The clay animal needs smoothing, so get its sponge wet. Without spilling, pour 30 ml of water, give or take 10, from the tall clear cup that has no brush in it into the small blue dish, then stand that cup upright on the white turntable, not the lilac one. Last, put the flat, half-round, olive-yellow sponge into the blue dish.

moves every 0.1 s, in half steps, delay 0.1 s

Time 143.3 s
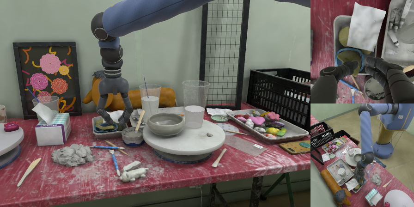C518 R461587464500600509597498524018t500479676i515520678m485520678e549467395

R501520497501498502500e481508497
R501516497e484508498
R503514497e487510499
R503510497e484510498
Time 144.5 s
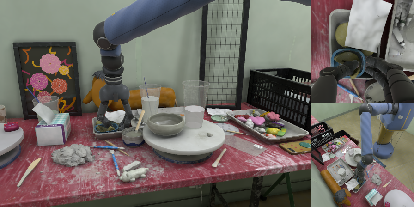C518 R461593463499600509597499525018t500479677i515520678m485519678e547467395

hold
hold
Rm500501500
hold
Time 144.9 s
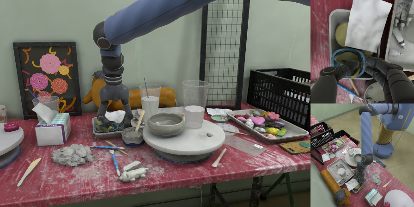C518 R461593463499600509597499525018t500479677i515520678m485519678e547467395

hold
hold
Rt500500499
hold
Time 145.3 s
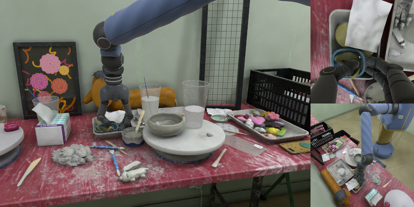C518 R461593463499600509597499525018t500479677i515520678m485519678e547467395

hold
Rt500500501
hold
hold
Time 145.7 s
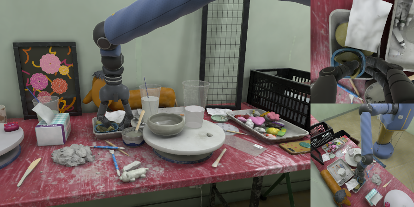C518 R461593463499600509597499525018t500479676i515520678m485519678e547467395

hold
R506498499t500504500i500496500m500496500
R509498500t500506500i500495500m500495500
Ri500495500m500495500
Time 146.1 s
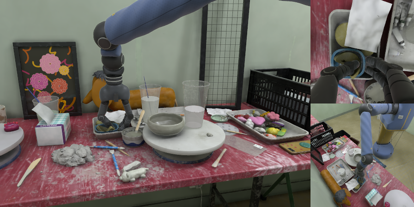C518 R461593464499600509597499525016t500480677i515519678m485518678e548467395

R504498498t500506500i500495500m500495500
Rt500506500i500494500m500495500
Rt500506500i500494500m500499500
Rt500507499i500499499
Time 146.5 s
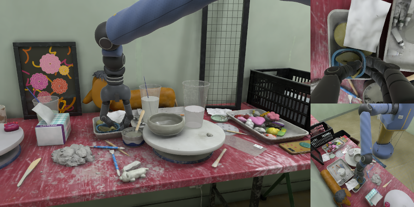C518 R462593464499600509597499525004t500487677i515513679m485513679e548467395

Rt500507499i500500499m500501499
Rt500507499
Rt500504498i500494499m500496499
Rt500506496i500490497m500492498
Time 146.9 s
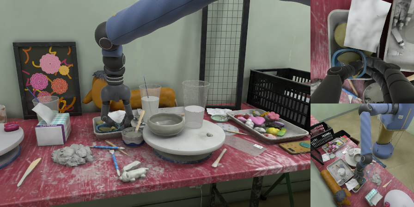C518 R462593464499600509597499525000t500492678i515515679m485515678e548467395

Rt500509495i500488496m500489497
R501496497
hold
hold
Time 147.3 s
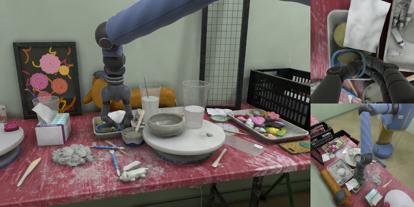C518 R462593464499600509597499525000t500492677i515511678m485512678e549467395

hold
hold
hold
hold
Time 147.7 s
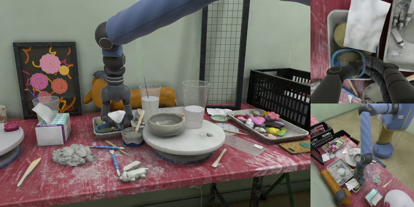C518 R462593464499600509597499525000t500492677i515511678m485512678e548467395

hold
hold
hold
hold
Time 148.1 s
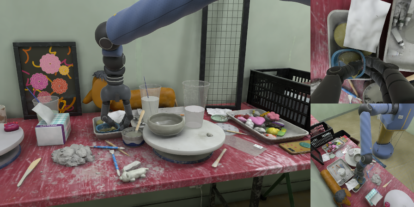C518 R462593464499600509597499525000t500492677i515511678m485512678e548467395

hold
hold
hold
hold
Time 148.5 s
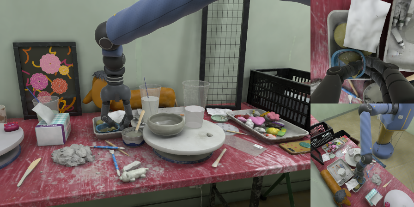C518 R462593464499600509597499525000t500492677i515511678m485512678e548467395

hold
hold
hold
hold
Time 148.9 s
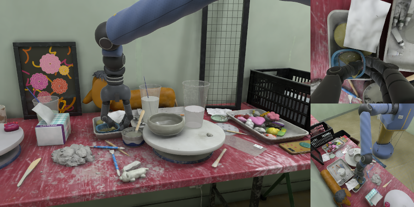C518 R462593464499600509597499525000t500492677i515511678m485512678e548467395

hold
hold
hold
hold
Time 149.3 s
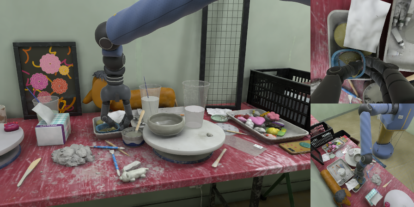C518 R462593464499600509597499525000t500492677i515511678m485512678e548467395

hold
hold
hold
hold
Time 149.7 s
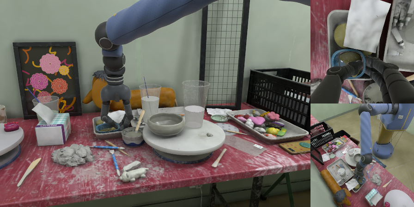C518 R462593464499600509597499525000t500492677i515511678m485512678e548467395

hold
hold
hold
hold
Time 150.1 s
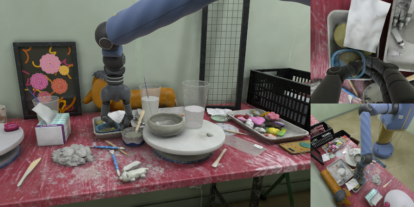C518 R462593464499600509597499525000t500492677i515511678m485512678e548467395

hold
hold
hold
hold
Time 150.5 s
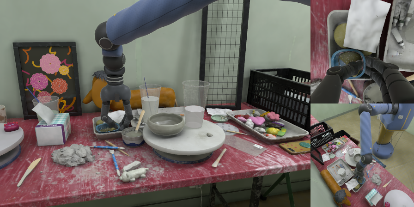C518 R462593464499600509597499525000t500492677i515511678m485512678e548467395

hold
hold
hold
hold
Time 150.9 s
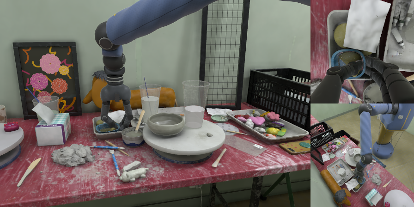C518 R462593464499600509597499525000t500492677i515511678m485512678e548467395

hold
hold
hold
hold
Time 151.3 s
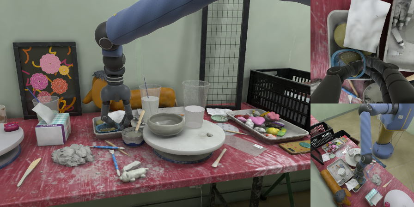C518 R462593464499600509597499525000t500492677i515511678m485512678e548467395

hold
hold
hold
hold
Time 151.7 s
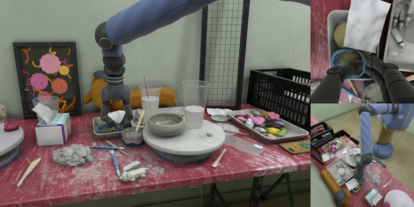C518 R462593464499600509597499525000t500492677i515511678m485512678e548467395

hold
hold
hold
hold
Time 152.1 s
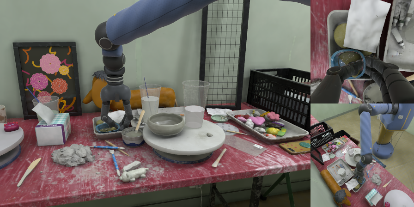C518 R462593464499600509597499525000t500492677i515511678m485512678e548467395

hold
hold
hold
hold
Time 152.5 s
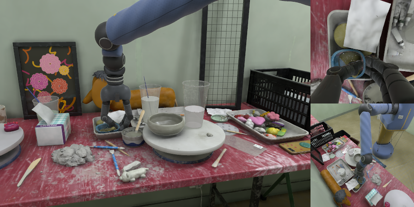C518 R462593464499600509597499525000t500492677i515511678m485512678e548467395

hold
hold
hold
hold
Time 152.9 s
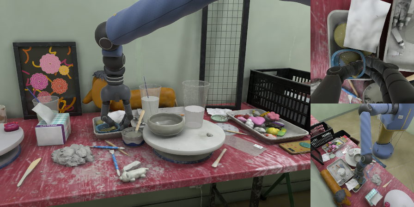C518 R462593464499600509597499525000t500492677i515511678m485512678e548467395

hold
hold
hold
hold
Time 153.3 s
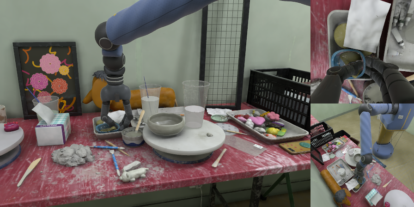C518 R462593464499600509597499525000t500492677i515511678m485512678e548467395

hold
hold
hold
hold
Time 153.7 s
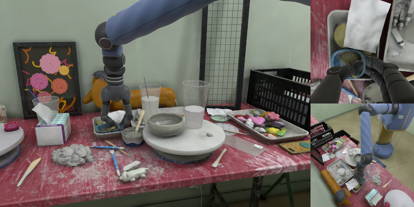C518 R462593464499600509597499525000t500492677i515511678m485512678e548467395

R500492496504502500500
R500488496507504501500
R499484494512504501500
R501484493515504500500
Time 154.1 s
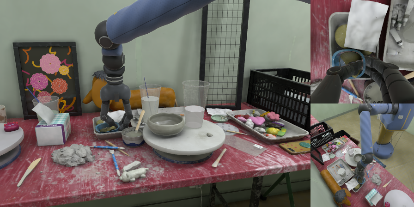C518 R462592464498599512597499524000t500492677i515511678m485512678e550466395

R501482493517504499500
R500482491519506498500
R502484490521506497500
R502486490521506497500
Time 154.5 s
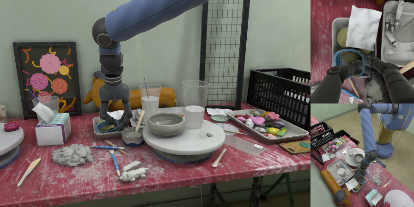C518 R462589463500597525598495520000t500491677i515510678m485512678e552462395

R505488491518506496500
R506492493515506495500
R506492493514504496500
R506494495512504497500
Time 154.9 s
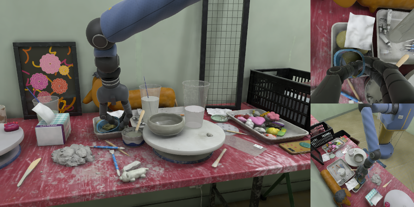C518 R463588462504593537598490515000t500491677i515510678m485512678e551459394

R507496497
R505498496504502498500
R503498497501502497500
R501498497501502497500
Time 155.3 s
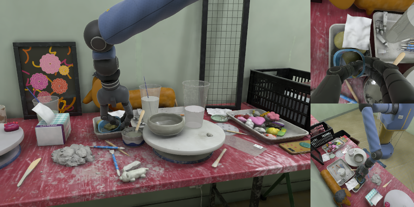C518 R464588462506591541599488512000t500491677i515510678m485512678e550458393

R499498498
hold
hold
hold
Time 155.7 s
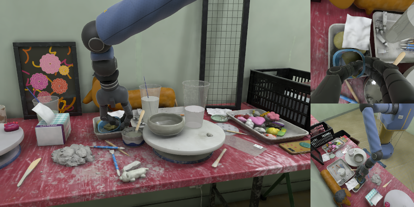C518 R464588462507591541599487512000t500491677i515510678m485512678e549458393

hold
hold
hold
hold
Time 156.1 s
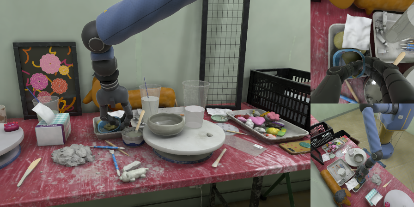C518 R464588462507591541599487512000t500491677i515510678m485512678e549458393

hold
hold
hold
hold
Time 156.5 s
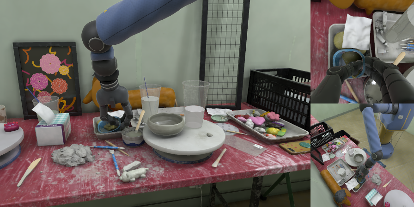C518 R464588462507591541599487512000t500491677i515510678m485512678e549458393

hold
hold
hold
hold
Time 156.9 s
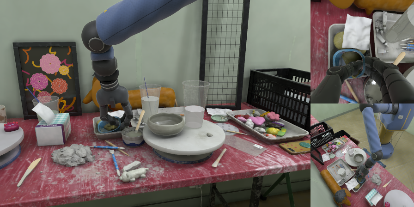C518 R464588462507591541599487512000t500491677i515510678m485512678e549458393

hold
hold
hold
hold
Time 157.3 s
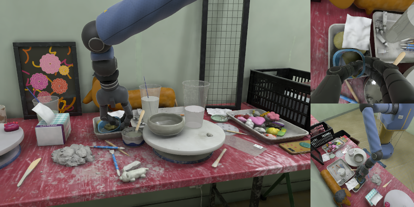C518 R464588462507591541599487512000t500491677i515510678m485512678e549458393

hold
hold
R503496497503500497500e485514500
R503496497504500494500
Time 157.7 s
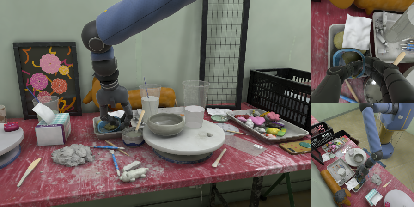C518 R464588462507591541598487512000t500491677i515510678m485512678e549458393

R502496495504500494500
R503498497505500496500
hold
R501496497
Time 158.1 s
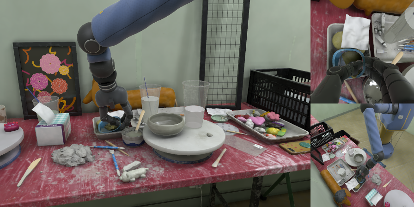C518 R464588462510589544598483511000t500491677i515511678m485511678e546458392

hold
hold
hold
hold
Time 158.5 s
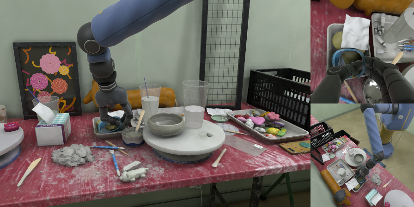C518 R464588462510589544598483511000t500491677i515511678m485511678e546458392

hold
hold
Rt500509496m500493497
Rt500503497i500497498m500497498
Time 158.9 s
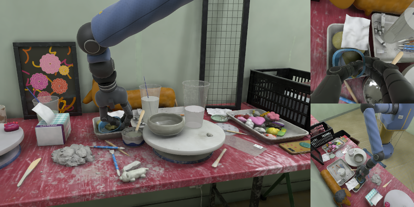C518 R464588462510589544598483511000t500491677i515511678m485511678e546458392

Rt500494499i500503499m500503499
Rt500490500i500506500m500506500
Rt500491501i500507501m500506501
Rt500492501i500504501
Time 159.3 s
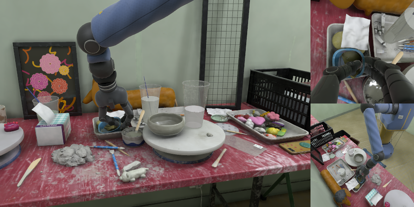C518 R464588462510589544598483511005t500486676i515513678m485514677e546458392

Rt500497500i500502500m500501500
Rt500501500
Rt500501500
R503494497t500501500
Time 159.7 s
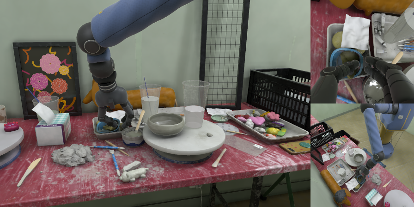C518 R464588462510589544598483511015t500480676i515517678m485517678e546458392

R505494498
R505492498
R503490497
R502488495
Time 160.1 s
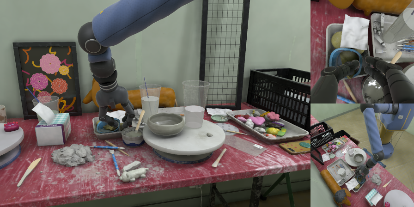C518 R465588461510589544598483511014t500481677i515517678m485517678e547458392

R502488495
R499484494
R499480492
R496474491
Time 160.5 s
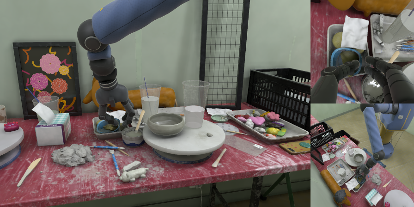C518 R465586461510589544598483511014t500481677i515518678m485517678e547456391

R495472489
R494472487
R494472487
R495472489
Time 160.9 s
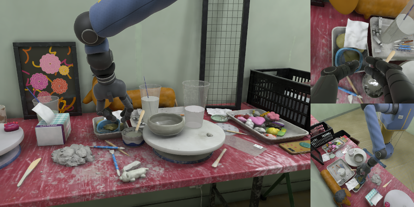C518 R464580459510589544598483511014t500481677i515518678m485517678e547453390

R498478490
hold
hold
hold
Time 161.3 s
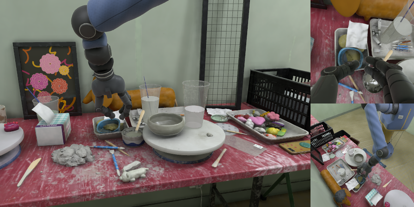C518 R463577457510589544598483511014t500481677i515518678m485517678e547451390

hold
R501494497
hold
hold
